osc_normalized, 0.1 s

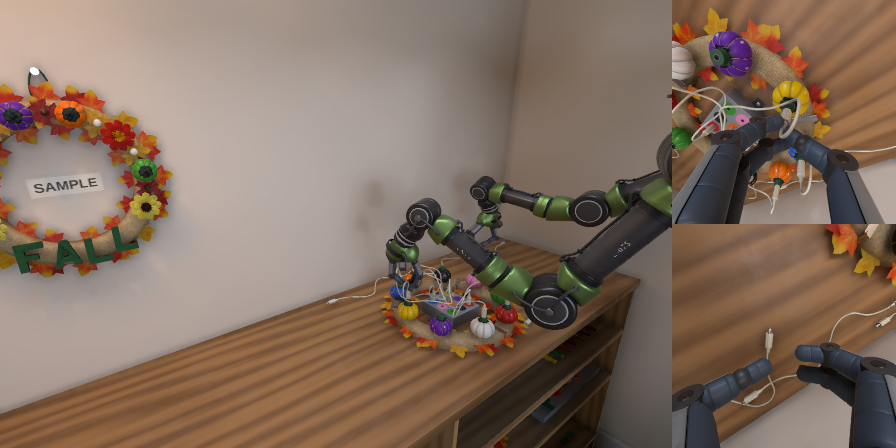R 716 -86 95, 10 25 -96, 34 90 27, 22, tips 0 -20 129, 12 19 130, -12 19 130. L 581 421 138, 1 -23 -97, 74 66 -15, 0, tips 0 5 144, 12 -8 146, -12 1 144. Base. Camera -89 1071 630, 81 -50 -31, -53 -85 -3

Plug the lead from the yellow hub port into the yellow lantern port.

[0.000, 0.000, 0.000, 0.000, 0.000, 0.000, 0.64, 0.000, 0.000, 0.000, 0.000, 0.000, 0.000, 0.000, 0.000, 0.000, 0.000, 0.000, 0.000, 0.000, 0.000, 0.000, 1.00, 0.000, 0.000, 0.000, 0.000, 0.000, 0.000, 0.000, 0.000, 0.000, 0.000, 0.000, 0.000]
